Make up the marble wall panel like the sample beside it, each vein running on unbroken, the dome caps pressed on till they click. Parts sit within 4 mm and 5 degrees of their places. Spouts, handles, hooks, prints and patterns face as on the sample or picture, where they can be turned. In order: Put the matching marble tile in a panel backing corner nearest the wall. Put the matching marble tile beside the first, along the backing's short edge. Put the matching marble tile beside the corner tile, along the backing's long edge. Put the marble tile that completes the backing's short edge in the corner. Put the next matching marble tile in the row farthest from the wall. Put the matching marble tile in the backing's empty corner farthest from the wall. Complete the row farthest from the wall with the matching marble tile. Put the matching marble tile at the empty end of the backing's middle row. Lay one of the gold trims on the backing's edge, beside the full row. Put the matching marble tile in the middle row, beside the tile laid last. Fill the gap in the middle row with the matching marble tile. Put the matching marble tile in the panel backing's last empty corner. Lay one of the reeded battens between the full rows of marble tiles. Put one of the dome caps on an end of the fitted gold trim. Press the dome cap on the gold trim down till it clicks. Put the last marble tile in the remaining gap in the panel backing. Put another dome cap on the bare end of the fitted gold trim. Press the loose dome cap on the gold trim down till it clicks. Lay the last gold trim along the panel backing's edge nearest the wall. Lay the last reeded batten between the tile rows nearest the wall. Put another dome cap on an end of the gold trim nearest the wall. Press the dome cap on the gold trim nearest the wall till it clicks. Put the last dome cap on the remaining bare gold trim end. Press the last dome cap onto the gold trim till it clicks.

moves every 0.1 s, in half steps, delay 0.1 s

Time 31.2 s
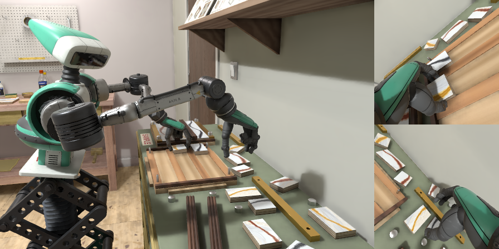C514 R533571458499600500587501549064t515507624i524586626m506587625r490541566l479539560e436539415 L486599551506600500402506479051t515486624i523420626m506419625r490457556l478458551e437542628

L501504502499500511500i500499500m500499500
Lt500502500i500498500m500498500
Lt500503500i500498500m500498500
Lt500505500i500496500m500496500
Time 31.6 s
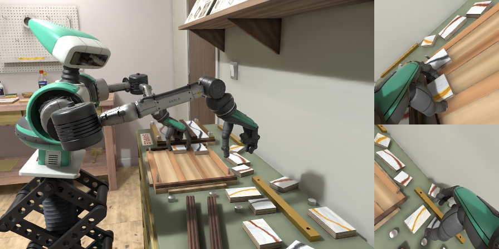C514 R533571458499600500587501549064t515507624i524586626m506587625r490541566l479539560e436539415 L486600551500600500402500480054t515487624i524418626m506418625r490457556l478458550e437541628

Lt500504500m500495500
hold
R500500500500502500500 L500496500i500499500m500496500
R503504495500514500500 L500480500i500501500m500497501
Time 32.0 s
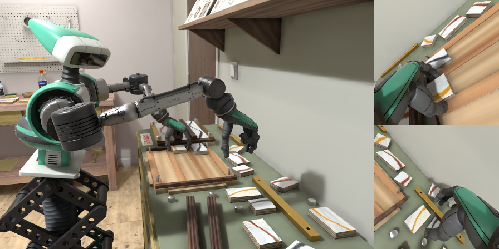C514 R533571458499600500587501549064t515507624i524586626m506587625r490541566l479539560e436539415 L486600551500600500402500480062t515491624i524414626m506414625r490457556l478458550e437541628

R507508489500530500500 L501460504t500501500m500500501r500501501l500501501
R514516483500550500500 L502440518500502500500m500503500r500500503l500501503
R517522482498566501500 L501430537500504500500r500501505l501502506
R519526479498578501500e513492508 L502444566500506500500r500503505l501500504e451476557
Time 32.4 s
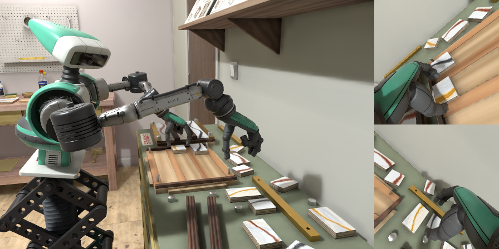C514 R535573456499600501595501530064t515507624i524586626m506587625r490541566l479539560e436540415 L486593553500600500402500480063t515492624i524415626m506413626r490457557l478459551e436539629

R521526479498582501500t500501500i500501500e521488514 L504464593500508500500r500502506l501500502e432486571
R524524476497584499500i500500499m500499500e532488521 L504478606500508500500l500500502
R524526476497584499500e541488531 L504482608498508501500
R524526476500586500500i500499500e550486539 L504484608500508500500r500500502
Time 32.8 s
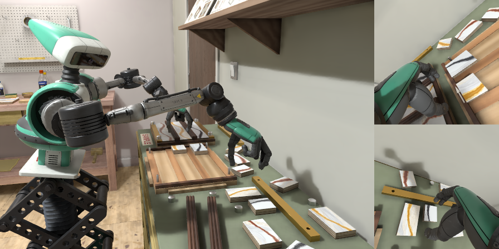C514 R539579451499600500596501473064t515508624i524586626m506587625r490541566l479539560e440538418 L487584570500600500401500485062t515492624i524415626m506415625r490460564l478460556e423536642

R522526476500586500500t500501500i500499500 L504484608500508500500i500499500m500499500l500500502
R521528474498584501500m500499500 L504486606501508502500
R522528476498582501500 L504484608501508502500
R522534476498578501500 L504484606500510500500l501500501
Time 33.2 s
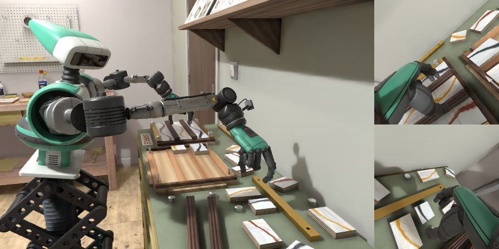C514 R544585446499600500564500423062t515508624i524585625m506586625r490541566l479539560e451536427 L488581592500600499400500491063t515492624i524414626m506414625r490460566l478460558e406539653

R519538479498570501500 L505484603500510500500e439502519
R511542488500546500500 L505484603500510500500l501501501
R505538494500520500500 L504482606500508500500t500501500
R499526498500506500500 L502486606500508500500
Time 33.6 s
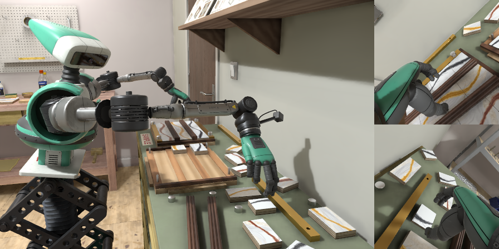C514 R548592442499600499521500402061t515508624i524585625m506585625r490541566l479539560e461538440 L489578613499600499400499498063t515492624i524414626m506414625r490460566l479460559e393540658

R500508500 L504484606502508499500
L504484608502510499500
L504484608500510500500i500499500
L504484601500508500500
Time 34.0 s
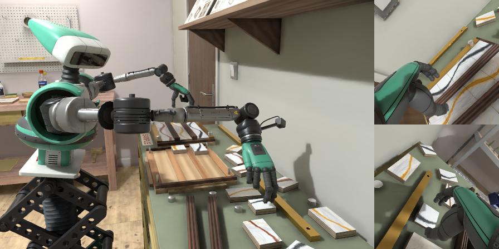C514 R548596442499600500518500402061t515508624i524585625m506585625r490541566l479539560e462539441 L490575636499600500400499504064t515493624i524414626m506414625r490460566l479461560e386542659

L503486591500506500500
L502488573502506499500
L501492550
L501496525502502499500
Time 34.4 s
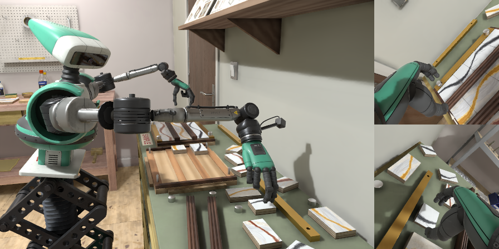C514 R548596442499600499519500402061t515508624i524585625m506585625r490541566l479539560e462539441 L491572655499600499400499509064t515493624i524413626m506414625r490460566l479461560e386542659

L500498508
hold
L500498500500500500500
hold
hold
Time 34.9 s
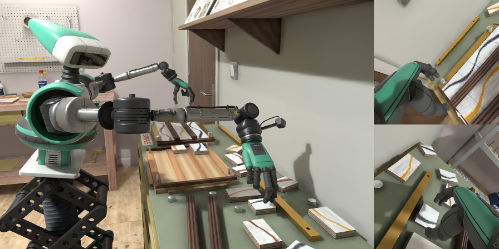C514 R548596442499600500519500402061t515508624i524585625m506585625r490541566l479539560e462539441 L491571658500600500401500510064t515493624i524413626m506414625r490460566l479461560e387542659

R499516498
R499532498
R499538498 L499500498
R500534500t500503500i500497500m500497500
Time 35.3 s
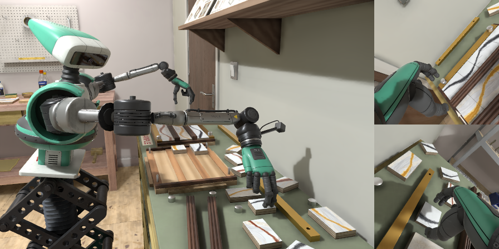C514 R548600441499600500519500402061t515508624i524585625m506585625r490541566l479539560e462541441 L491571658500600500401500510064t515493624i524413626m506414625r490460566l479461560e387542659

R498522501t500505500i500494500m500495500
R498512501m500495500
Rt500505500i500496500m500496500
Rt500506499l500500499
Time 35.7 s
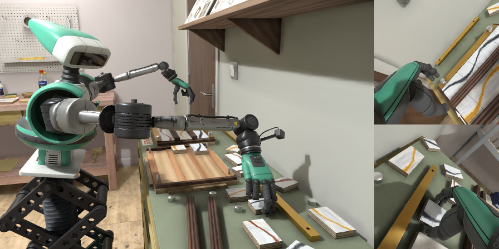C514 R548604441499600500519500402053t515512624i524580625m506581625r490541566l479539560e462543441 L491571658500600500401500510064t515493624i524413626m506414625r490460566l479461560e387542659

Rt500515499i499494500m500494499r500500497l500500497
R500496500t501522496i499490499m500490497
R500478500t501519497m500491498r500500497e497486499
R498456501t501517498i499489499m500490498r500500497l501501498e497476497 Le500494500
R495432510500494500500t501514498i499492499m500492498l501501498
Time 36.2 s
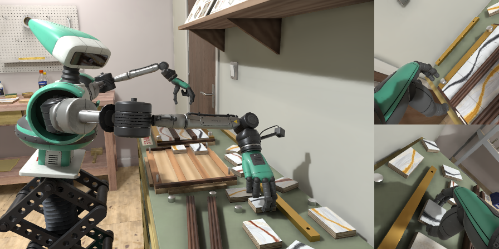C514 R548601441499600500519500402050t515515624i524580625m506580625r490540563l479539557e462542441 L491572658499600500401499510064t515493624i524413626m506414625r490460566l479461560e387542659

R489420526500486500500t501511499i499493499m500493499r500500497l501501498
R479430553497472499500t501510499i500495499m500495499r500500497l500500498
R467454577498460501500t501509499l500500498
R461478596498452501500t500508499i500496500m500496499r500501497l500500498e477484474
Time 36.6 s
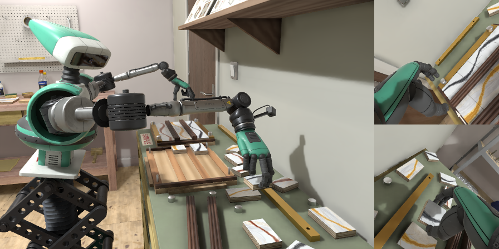C514 R545587449500600498533499405051t515514624i524579625m507580625r490540559l479540554e460536438 L491571658499600500401500510064t515493624i524413626m506414625r490460566l479461560e387541659

R459492605498448501500l500501498e481490479
R458498607497446499500e487494485
R457500605499444498500t501509499r499502499e493496492
R457498605499446498500e494496494
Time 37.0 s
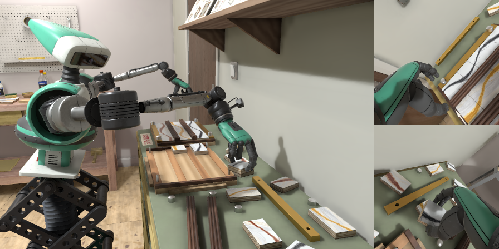C514 R536586471501600496565497424051t515513624i524579625m507580625r490541557l478541552e456534433 L491572658499600500401499510064t515493624i524413626m506414625r490460566l479461560e386541659

R457500605500446500500t501510499i499495499m499495499e501494502
R458500607500446500500l500500499
R457500605499446498500
R457500605499446498500
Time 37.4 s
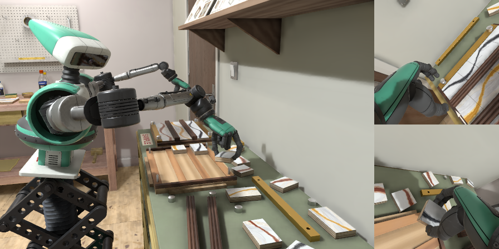C514 R527586493503600497589496455051t516514624i524579625m506580625r490543556l478541551e456533433 L491572658499600500401499510064t515493624i524413626m506414625r490460566l479461560e387541659

R457500604501446497500i500494500r500500499e512496517
R457500605501444497500t500511499e512494519
R459498603501446497500e513492521
R460502600502448499500e517496526
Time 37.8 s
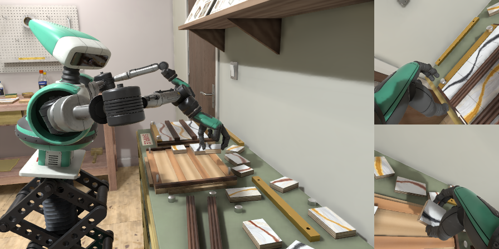C514 R519586515506600498600494493051t515514624i524579625m506580625r490543556l478541551e458532436 L491571658499600500401500510064t515493624i524413626m506414625r490460566l479461560e387541659

R463508591502454499500e517498526
R473524563500468500500
R488528535502484499500t501509499i500495499
R495524512
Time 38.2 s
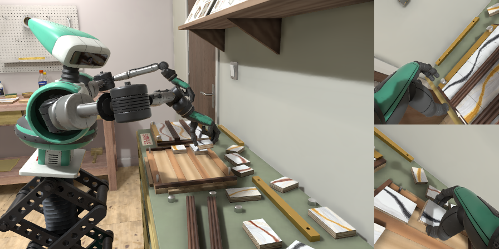C514 R512589531507600500597493521051t515514624i524579625m506580625r490543556l478541551e461532442 L491571658500600500401500510064t515493624i524413626m506414625r490460566l479461560e386541659

R499508503
Ri499495500
Rt500510499
R500502500
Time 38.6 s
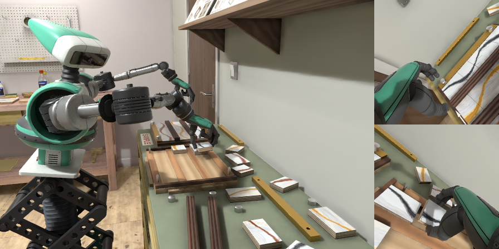C514 R512591532507600501597493522051t516513624i524579625m506579625r490543556l478541551e462533443 L491572658499600500401500510064t515493624i524413626m506414625r490460566l479461560e386541659

R500512500
R499522498502500499500
R499528498
R499528498
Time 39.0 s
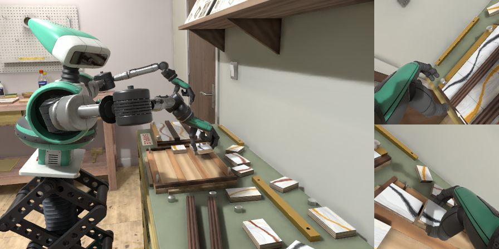C514 R512594532507600502597493522051t515513624i523579625m506579625r490543556l478541551e462534443 L491572658499600500401500510064t515493624i524413626m506414625r490460566l479461560e386541659

R500524500
R498518501
R495512504
R492506507499500503500t500507500i500496500m500497500
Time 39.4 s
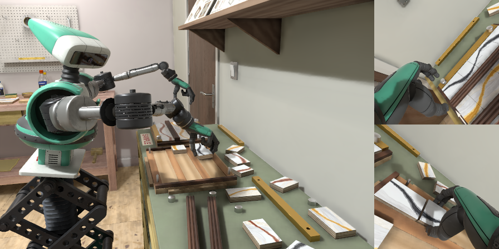C514 R511599532507600502597493522051t515513624i523579625m506579625r490543556l478541551e463537443 L491572658499600500401500510064t515493624i524413626m506414625r490460566l479461560e386541659

R495504506497502509500t500502500i500499500m500499500
R501504502496502514500t500499500i500501500m500501500
R501504502499500511500t500498500i500501500
Rt500497500i500501500m500501500
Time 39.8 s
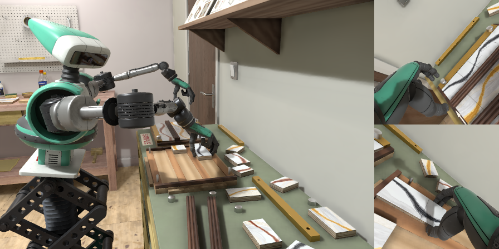C514 R511600533500600500598500521053t515513624i524581626m506581625r490543556l478541551e464537445 L491572658499600500401500510064t515493624i524413626m506414625r490460566l479461560e386541659

Rt500497500i500502500m500502500
Rt500496500i500504500m500504500
hold
Rr500499502l500499501
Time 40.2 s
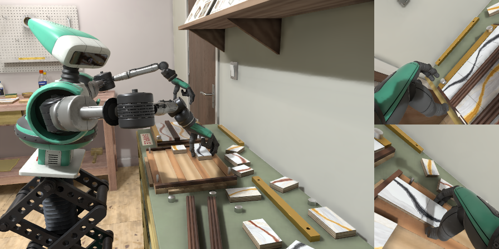C514 R511600533500600501598500521060t515509624i524584626m506584625r490543556l478541551e464537445 L491571658499600500401500510064t515493624i524413626m506414625r490460566l479461560e386541659

R502496499r500497503l501498503
R502478499e498484501
R506462498498498501500r500498503l501499505
R533458498496494499500r500501504
R565466494493492498500i500501500m500501500r500501504l501499503
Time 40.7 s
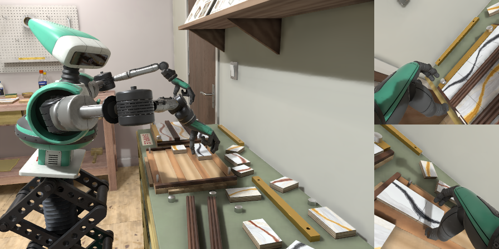C514 R511596533499600500598501522062t515508624i524585626m506585625r490540559l479539554e464535445 L491572658499600500401499510064t515493624i524413626m506414625r490460566l479461560e386541659

R590482493491488497500r500501503l500500502
R602496491489486497500t500499500i500501500r500500503l500500502e515498535
R602502491489486497500
R592504492491488497500r500500502l501500502
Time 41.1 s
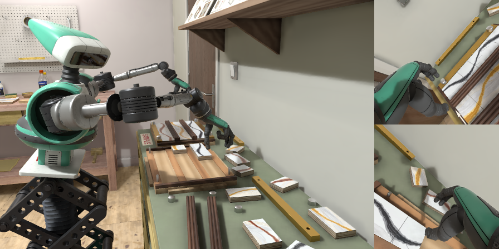C514 R528592531501600494596501530063t515508624i524586626m506586625r490541564l478539558e466534450 L491571658500600500401500510064t515493624i524413626m506414625r490460566l479461560e386541659

R567516494495492497500r500500502
R544522495497496497500
R522516495
hold
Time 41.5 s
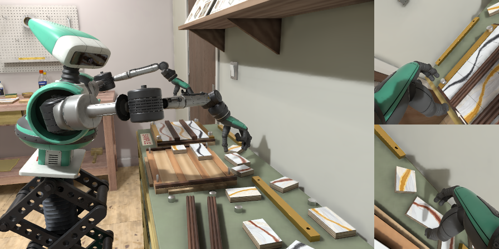C514 R543595530502599489593502535064t515507624i524586626m506586625r490540566l479539560e469536457 L491572658499600500401500510064t515493624i524413626m506414625r490460566l479461560e386541659

R500500500
hold
R498504501
R498516501502500499500
